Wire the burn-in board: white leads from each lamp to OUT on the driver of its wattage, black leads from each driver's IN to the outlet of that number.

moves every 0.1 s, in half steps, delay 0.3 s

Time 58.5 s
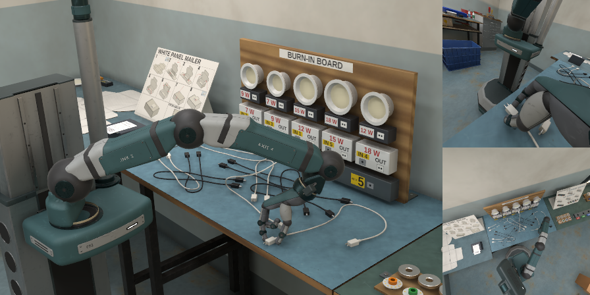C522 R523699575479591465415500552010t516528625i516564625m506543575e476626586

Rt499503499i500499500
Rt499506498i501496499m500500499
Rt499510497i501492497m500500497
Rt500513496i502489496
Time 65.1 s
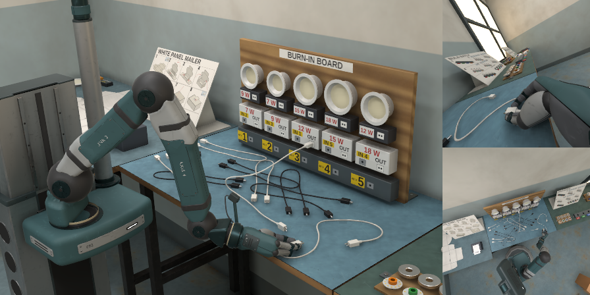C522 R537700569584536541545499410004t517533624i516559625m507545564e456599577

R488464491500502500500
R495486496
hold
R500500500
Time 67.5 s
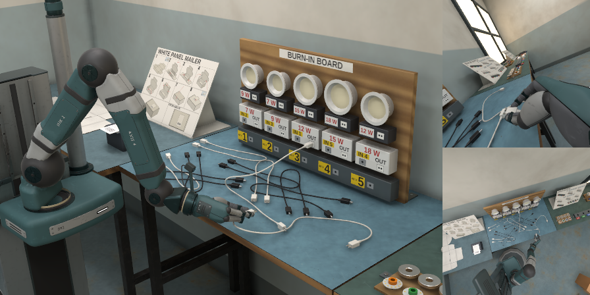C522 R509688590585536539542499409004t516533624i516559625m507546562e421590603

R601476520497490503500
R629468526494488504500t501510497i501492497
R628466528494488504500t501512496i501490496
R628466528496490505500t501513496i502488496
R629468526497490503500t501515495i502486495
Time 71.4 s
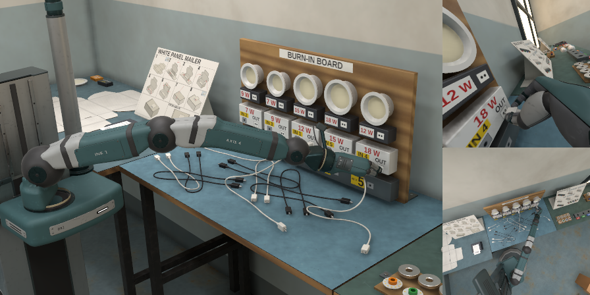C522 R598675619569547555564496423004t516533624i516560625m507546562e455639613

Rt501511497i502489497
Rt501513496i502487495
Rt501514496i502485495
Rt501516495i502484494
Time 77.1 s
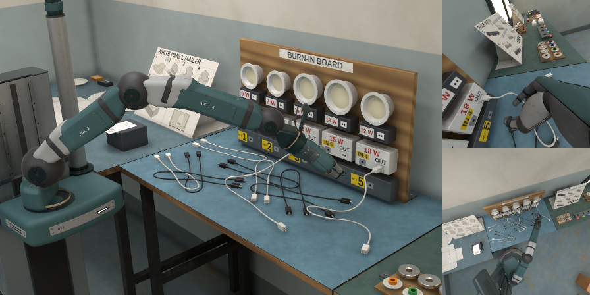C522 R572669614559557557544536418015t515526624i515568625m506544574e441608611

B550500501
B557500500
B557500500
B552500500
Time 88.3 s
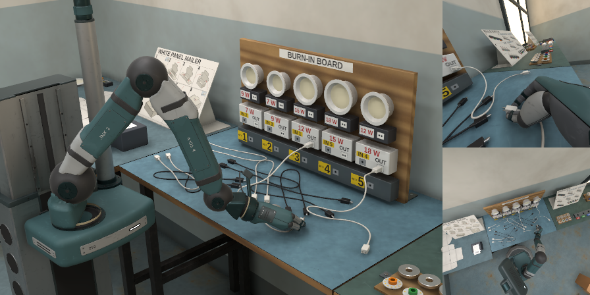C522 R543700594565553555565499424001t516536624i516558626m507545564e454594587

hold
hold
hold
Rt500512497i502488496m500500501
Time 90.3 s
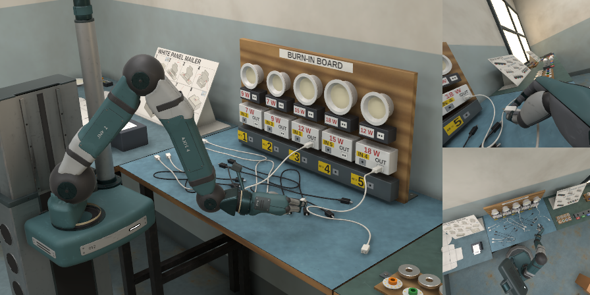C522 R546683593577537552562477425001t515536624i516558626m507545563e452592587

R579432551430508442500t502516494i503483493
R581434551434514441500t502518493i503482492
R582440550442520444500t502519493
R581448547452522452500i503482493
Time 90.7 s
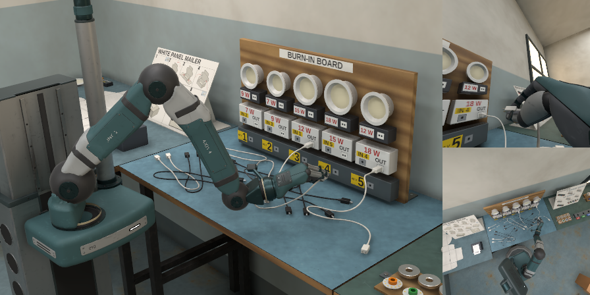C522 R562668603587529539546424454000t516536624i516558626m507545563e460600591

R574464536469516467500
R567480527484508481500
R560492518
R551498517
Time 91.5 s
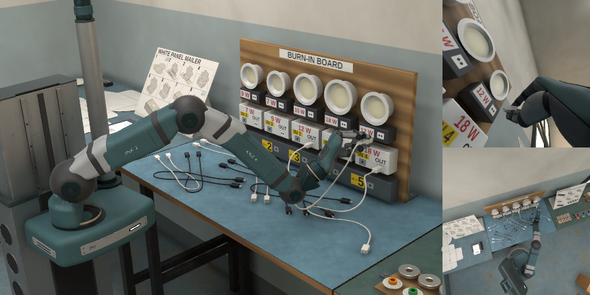C522 R591652616599499515500400495000t516536624i516557626m507545563e475622598

Rt501509497i502491497
hold
hold
Ri501491497
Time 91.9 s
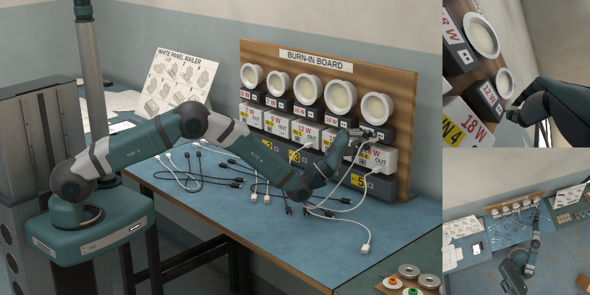C522 R596652618599499516500400495000t516536624i516558626m507545563e476625599

hold
hold
R503498503
R506498507502498501500
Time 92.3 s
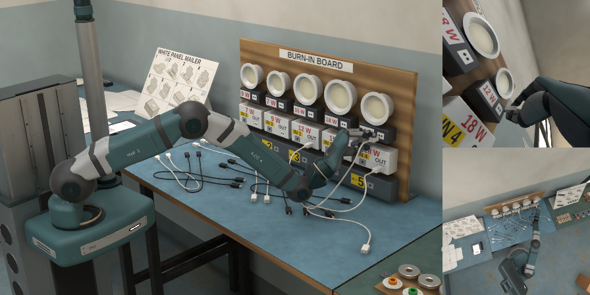C522 R596652618599499516500400495001t516536624i516558626m507545563e476625599

R506498507
R505500504
R503498503
R503500503
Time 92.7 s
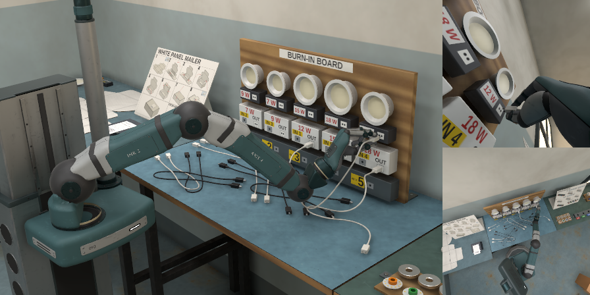C522 R596652619599499517500400495001t516536624i516558626m507545563e477626599

R503500503
R504500501500500500500
R503500503
R503500503
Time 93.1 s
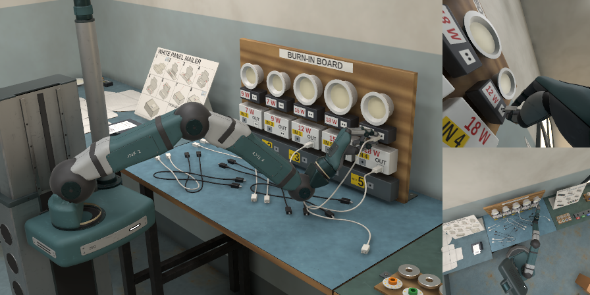C522 R597652620598500517500400495001t516536624i516558626m507545563e477626599

R503500503i502490497
Rt502512496i502488496
Rt502514496i502486495
Rt502516495i502484494
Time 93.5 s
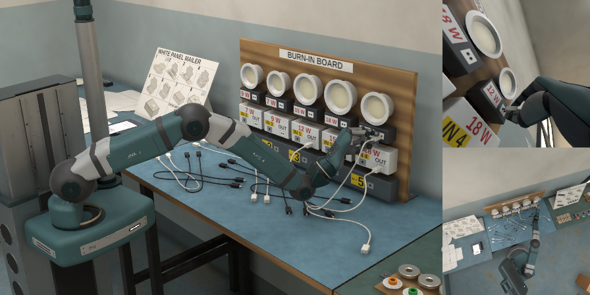C522 R598652620598500517500400495001t515536624i516558626m507545563e477627599

Rt502517494i503483493
Rt503519493i504481492
hold
hold
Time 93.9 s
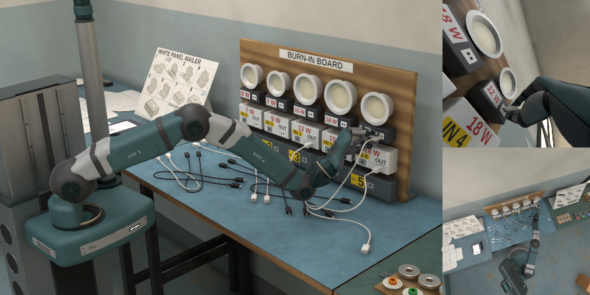C522 R598652620598500517500400495000t515536624i516558626m507545563e477627599

Rt501519493i500481492
hold
Rt501522491i500478490
R500502504t503529486i503471485
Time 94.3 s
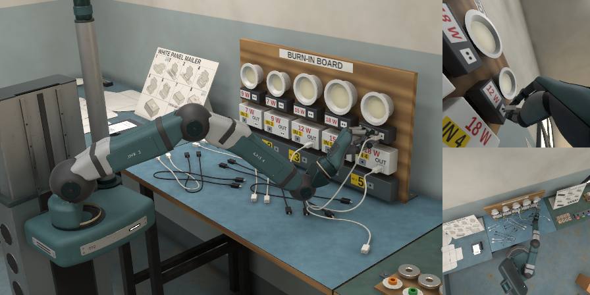C522 R598652620598499517500400495000t516537624i520557626m507545563e477627599

R502504507t503530486i504470485
R501506509500498500500
R501506509
R503506510
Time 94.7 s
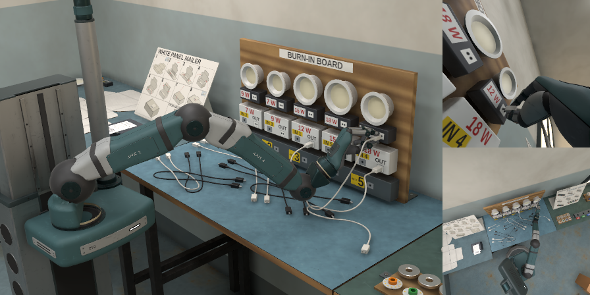C522 R598652620598499518500400495000t515537624i517557626m507545563e477627599

R503506510
hold
R504506508
hold
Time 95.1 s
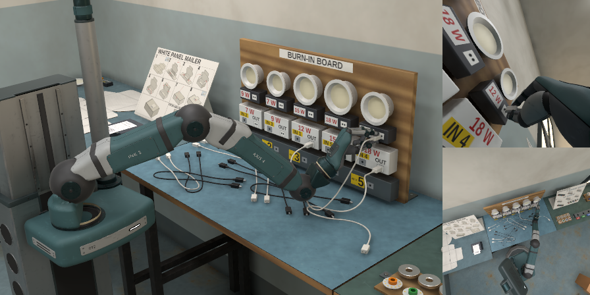C522 R598653621598499518500400494000t514538624i516558626m507545563e477628600

hold
R503506510
R504506508
hold
hold
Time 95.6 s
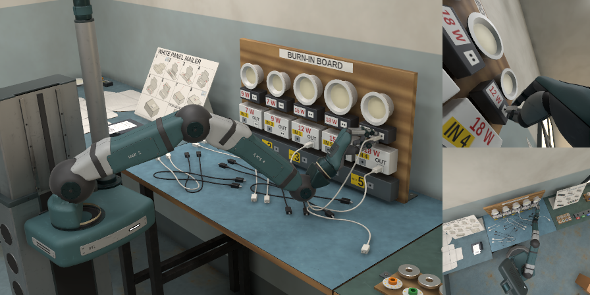C522 R598653621598499518500400494000t514538624i516558626m507545563e477628600

R509506510
R513506511
R514506514
R512506513
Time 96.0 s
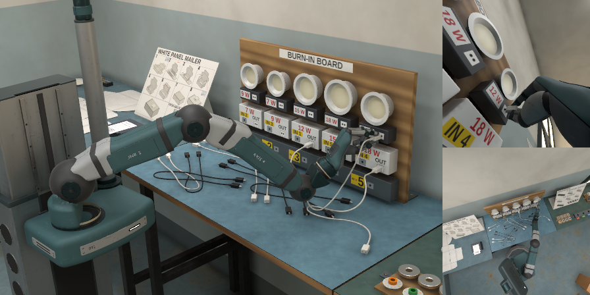C522 R598653621598499518500400494000t514538624i516558626m507545563e477628600

R512508515499498502500
R513508516
R512508513
hold
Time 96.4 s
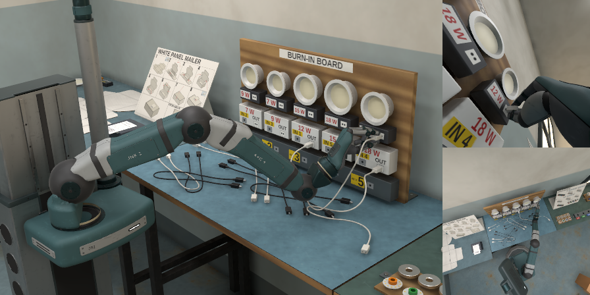C522 R599653622598499518500400495000t513538624i516558626m507545563e478629600

R512508513
R512508515
hold
hold
hold
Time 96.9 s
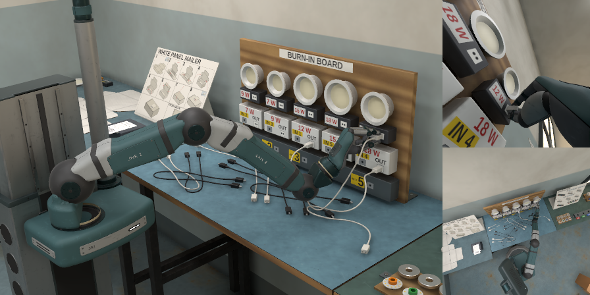C522 R599653622598498519499400494000t513538623i516558626m507545563e478630600

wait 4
R504504506t503515495i503483494
R500500500t501500500i500499500
R500500500499500502500t500498500i500502500
R499500502t500496500i500504500
R492498497t501491500i500508499m500500502
R483498489500502500500t502490500i500508499m500500504
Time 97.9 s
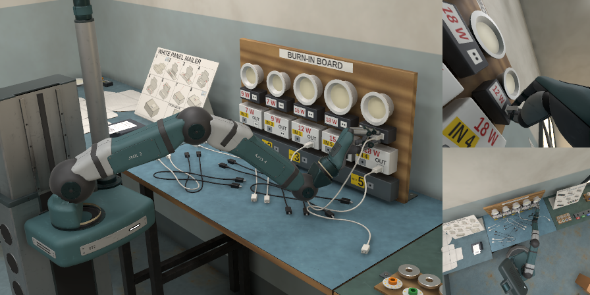C522 R599653623598499519500400494000t513538624i515559626m507545563e478629600

R478496479t502493500i500504499m500499504
R480498480501502503500m500499507
R485496484508496514500i500499500m500499507
R489496490519488524500m500499504
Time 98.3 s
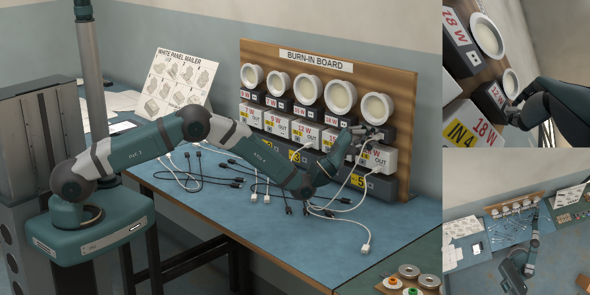C522 R598653622598499518500400494011t514530624i516567626m507545565e477627600

R496494494528482534500t500500501m500500502
R500496496530482539500m500500502
R501494496532484540500
R501494496534486540500
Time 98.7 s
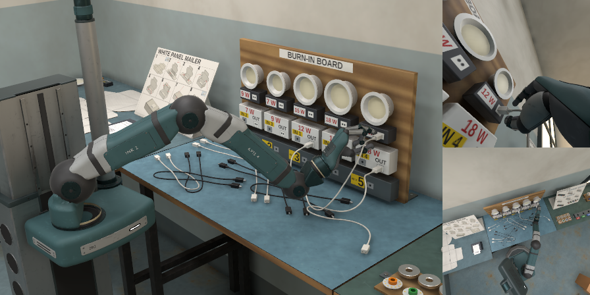C522 R594652618597507522509401489014t515527624i516568625m507543572e474620598

R502496494536488541500
R502496494536492541500
R502496494538494542500
R502496494538496542500
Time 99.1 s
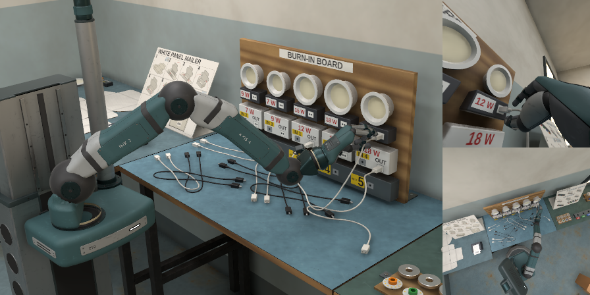C522 R594652618589526537538413470013t515527625i516568625m507543574e468610597

R502496494537500539500
R502498494537502539500
R501498496538504542500
R501498496536506541500
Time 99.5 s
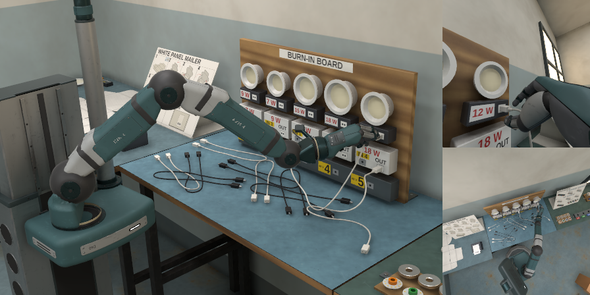C522 R594652618577539550562438452013t515527625i516568625m507543574e463603596

R502498494537510539500
R504498495537512539500
R501498496534514540500
R501500498534516540500
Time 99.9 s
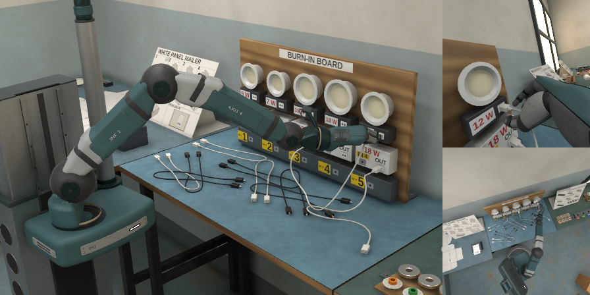C522 R594652618568545558573469439013t515527625i516568625m507543574e460599595

R501500496532518540500
R501500496529520536500
R499500497519514524500
R499500497
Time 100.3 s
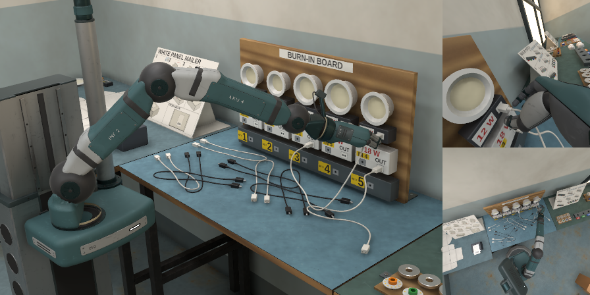C522 R595652618560547565569511429013t515527625i516568625m507543574e459599595

hold
hold
hold
hold
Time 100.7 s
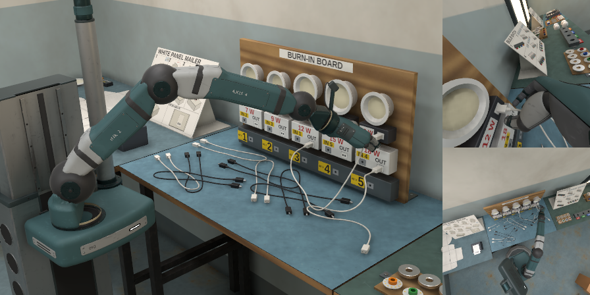C522 R594652618557548567558533426013t515527625i516568625m507543574e460600595

hold
Rt500506500i500490500
hold
Rt500506500i500495500
Rt500502500i500498500
Rt501507498i501493498m500500499
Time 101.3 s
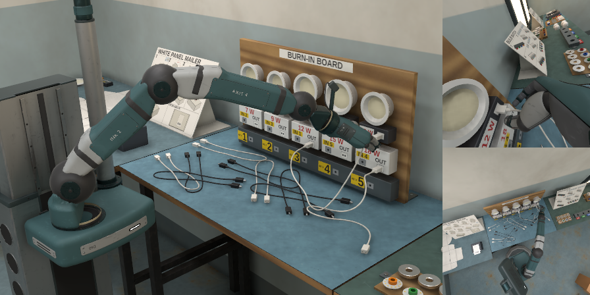C522 R595652618557548566559533426011t515528625i515566626m507543574e460600595

Rt500501500i500499500m499500500
Rt501508498i501493498m500500499
Rt500498501i500502501m500500501
R502500501t500499501
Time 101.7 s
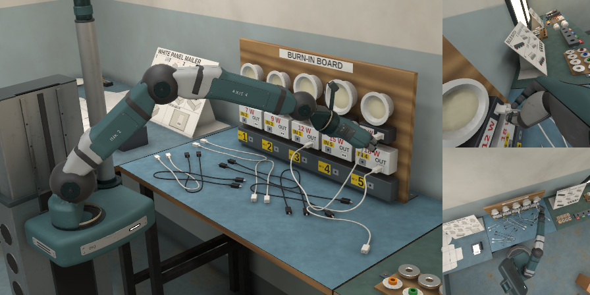C522 R595652618557548566559533426001t515534624i516558625m507543574e460600595

R503500503i499504501
R505498504
R502498505i500501500
R500498504500498500500
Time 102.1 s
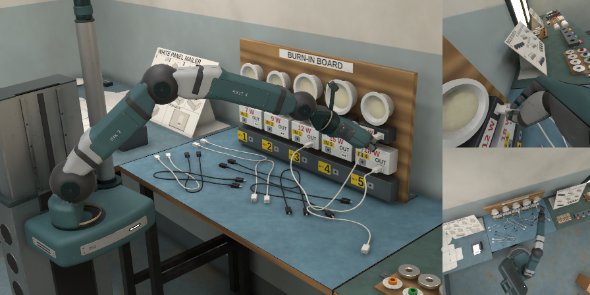C522 R595652618557548566559533426000t515536624i516556625m506543574e460600595

R502500505
R504500506
R504500508
R505500508
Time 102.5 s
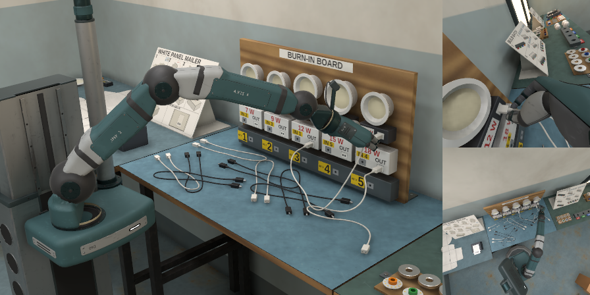C522 R595652618557548567559533426000t515535625i516558626m506543575e461601595

R508500507
R508500507
R506500513500498500500t500501499
hold
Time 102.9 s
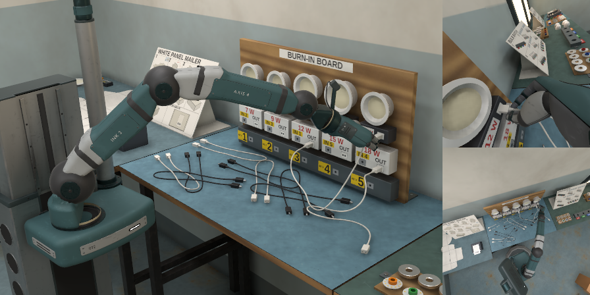C522 R596652619557548567559533426000t515535625i516558625m506543575e461601596

hold
hold
hold
hold
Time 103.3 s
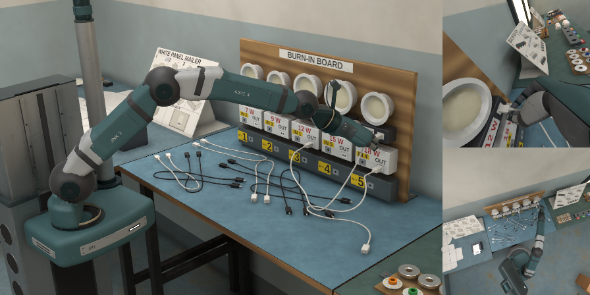C522 R596652619556548567559533426000t515536625i516558625m506543575e461602596

hold
hold
R507500511
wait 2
R504498508t500489500i499511501
R501498503501500498500t500490500i499513500
R499496497i499513500
R495496492500502500500
R492492488i500499500
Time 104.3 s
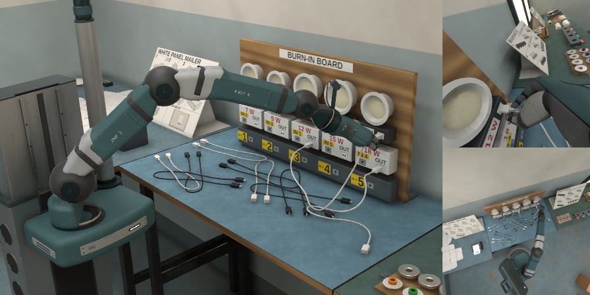C522 R596652619556549567559533426002t515534624i516559625m506543575e461601596

R488490485500502500500
R479480475500504500500i500497500
R467464469498504499500i500498500
R445456471490498503500
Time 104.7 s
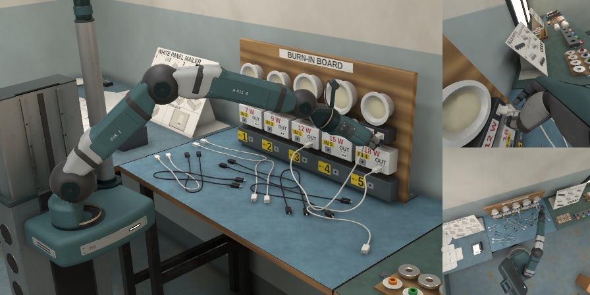C522 R595651618557548566558533426016t515526624i515570625m506543575e460600595

R425454479481488506500
R401468502465472508500
R383488527452458510500
R377510544446448512500
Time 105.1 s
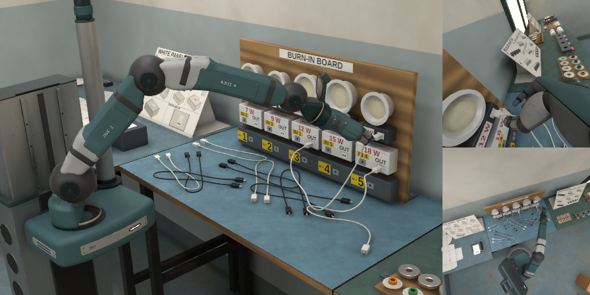C522 R586644612557551564558530425015t515526624i515568625m506543575e453594593

R378524547446444512500
R380540547448444513500
R384550549451442512500
R388562548453442510500
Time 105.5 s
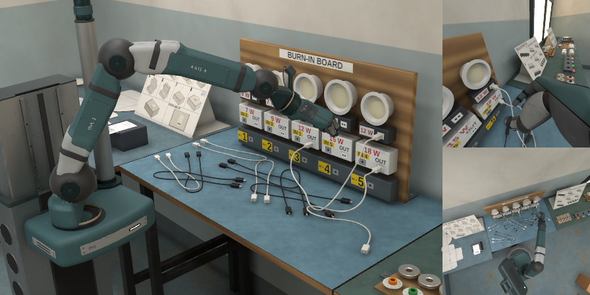C522 R562644616535574557577511438015t515526624i515568625m506543575e436582592

R393572546457442507500
R405588544461446507500
R421602539468452505500
R457620529481470506500
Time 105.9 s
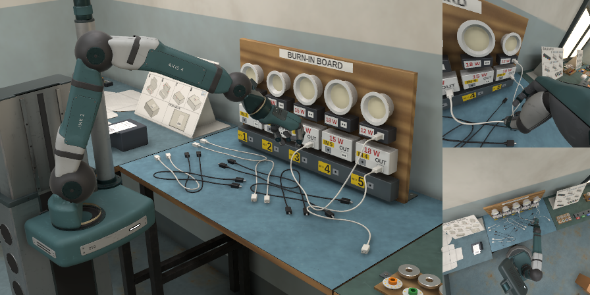C522 R538655623511592538596500471015t515526624i515568625m506543575e423577593

R489622519492486504500
R502582511
R500532504500498500500
hold
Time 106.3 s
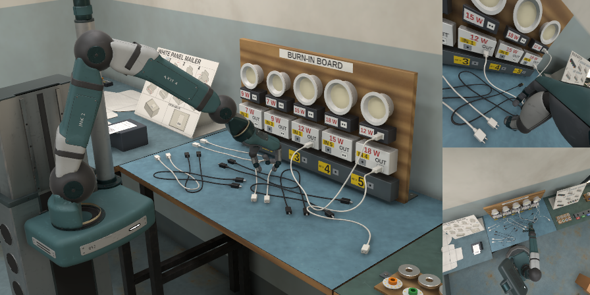C522 R525677628500598521600500498015t515526624i515568625m506543575e423577595

hold
hold
hold
hold
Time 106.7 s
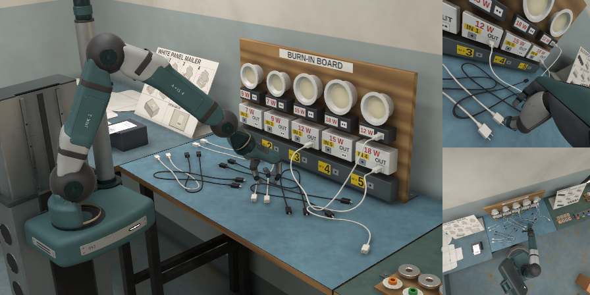C522 R525684629500598521600500500015t515526624i515568625m506543575e429580597

R501526509500498500500
R501550515500496500500
R498560516
R498550512500498500500
R497542508
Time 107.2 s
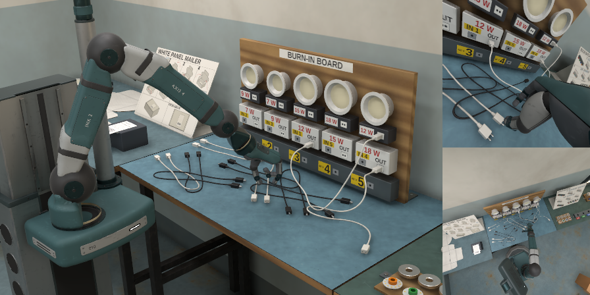C522 R525684629500598521600500500015t515526624i515568625m506543575e430580597

R500534504
R501520503
R499508502
hold
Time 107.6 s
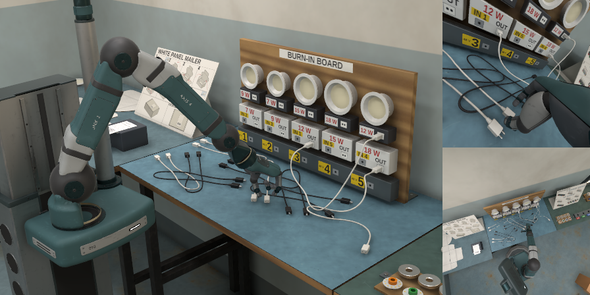C522 R525696632499598521600500502015t515526624i515568625m506543575e437584600

R500502500500500500500
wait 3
Rt500504500i500495500
hold
Rt500504500i500494500
Rt500504500i501493500
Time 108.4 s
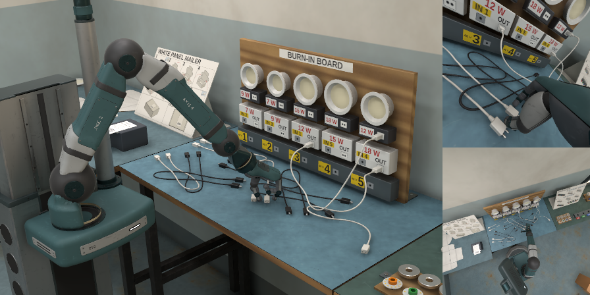C522 R525699633499598521600500502015t515526624i515568625m506543575e439584600

hold
Rt500503500i501493499
Rt500504500i501492499
Rt500501500i500495499
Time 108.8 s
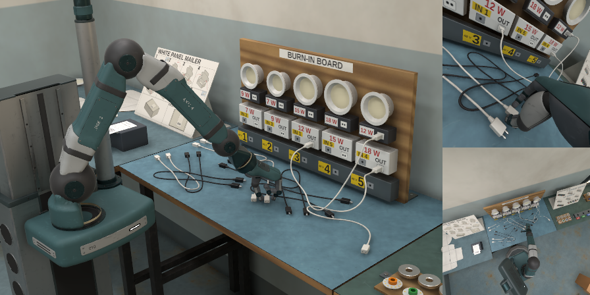C522 R525699633500598521600500502009t515530624i515564626m506543575e439584600

Rt501506498i501492497m500500498
Rt501511496i502488495m500500497
R492494497t501512496i502488495m500500497
R486476491i502488496m500500497
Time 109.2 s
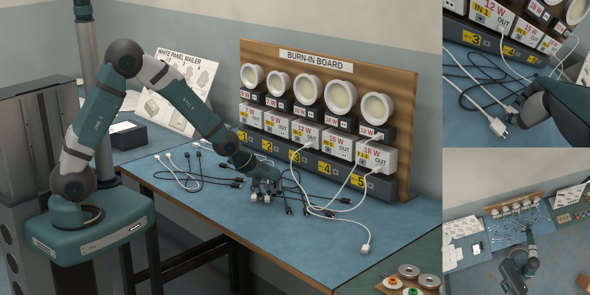C522 R525699633500598521600500502005t515532625i516560626m506543575e439584600

R483460487500502500500t501510497i502490497m500500497
R480456484t501506499i501494499m500500497
R485466488t501505499i501495499m500500497
Rm500500497
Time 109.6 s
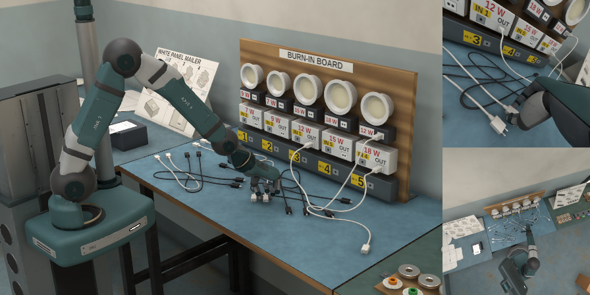C522 R524697632500598521600500502003t515532624i516558625m507543571e436583600

R498496499
R500500500t500505499m500501498
hold
hold
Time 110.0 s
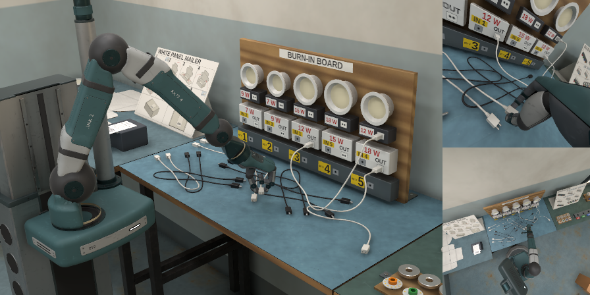C522 R521691630500598521600500501004t515532624i516559626m507544568e430580597

hold
hold
hold
hold
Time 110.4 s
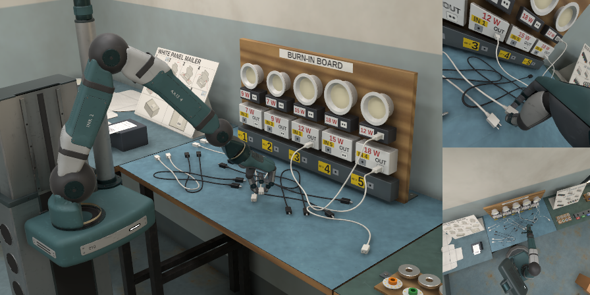C522 R521691630500598520600500501005t515532624i516559626m507545566e430580597

R494456498
R489416494498500499500
R488406481492492497500
R492436465482482497500
R498486442468470495500t501507498i500493498
R500530425460462494500t501505498i500495498
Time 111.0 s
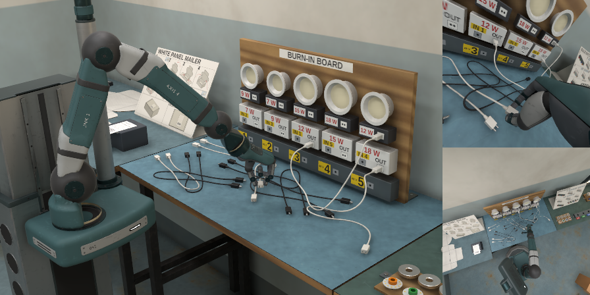C522 R520682629500598520600500501005t515532624i516559626m507545566e424578596

R507564430462464494500
R512578445469472497500t501506498i501493498
R514578462482484497500t501508498m500500499
R513570475492496499500t501509498i501491497m500500498
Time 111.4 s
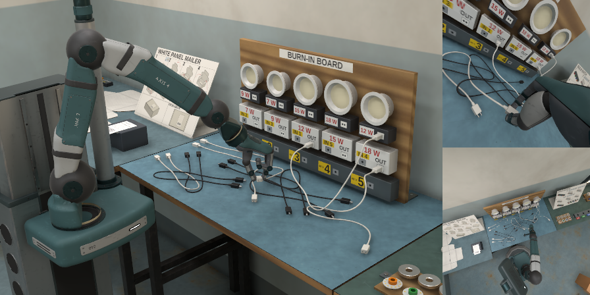C522 R519678618502600501598498520005t515532624i516559626m507545566e419576593

R510558478498504499500t501510498i502490497
R508544479t501508498i502491497m500500498
R503524486500504500500t501505499i501495499m500500499
Rm500500501
